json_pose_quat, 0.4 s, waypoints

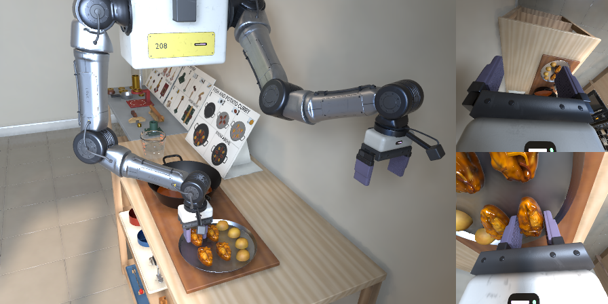R 306 -42 37, 0 0 -100, -3 -100 0, 41. L 665 258 387, 0 1 -100, 0 -100 -1, 94. Base. Camera 1157 -384 786, -79 41 -45, 44 90 5
{"right": {"position": [0.306, -0.042, 0.037], "rotation": [0.001, 1.000, -0.017, -0.002], "gripper": 0.041}, "left": {"position": [0.665, 0.258, 0.387], "rotation": [0.003, -1.000, 0.000, -0.001], "gripper": 0.094}, "base": [0.000, 0.000, 0.000]}

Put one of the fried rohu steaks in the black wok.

{"right": {"position": [0.307, -0.041, 0.037], "rotation": [0.001, 1.000, -0.017, -0.001], "gripper": 0.035}}
